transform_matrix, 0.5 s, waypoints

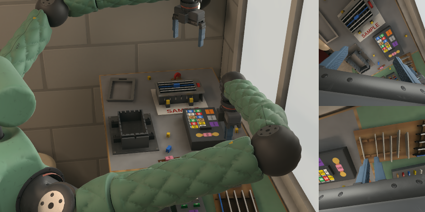R 750 -288 123, -1 -1 -100, -66 -75 1, 12. L 916 31 340, 0 0 -100, 0 -100 0, 110. Base. Camera -450 -1016 1127, 64 55 -54, 66 -75 1
right matrix: 0.754 -0.657 -0.008 0.750 -0.657 -0.754 -0.006 -0.288 -0.002 0.010 -1.000 0.123; gripper: 0.012
left matrix: 1.000 0.001 -0.003 0.916 0.001 -1.000 0.002 0.031 -0.003 -0.002 -1.000 0.340; gripper: 0.110
base: 0.000 0.000 0.000

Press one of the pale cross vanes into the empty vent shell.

right matrix: 0.697 -0.717 -0.003 0.773 -0.717 -0.697 0.004 -0.266 -0.004 -0.001 -1.000 0.064
left matrix: 1.000 0.001 -0.002 0.916 0.001 -1.000 0.002 0.030 -0.002 -0.002 -1.000 0.340
base: 0.000 0.000 0.001
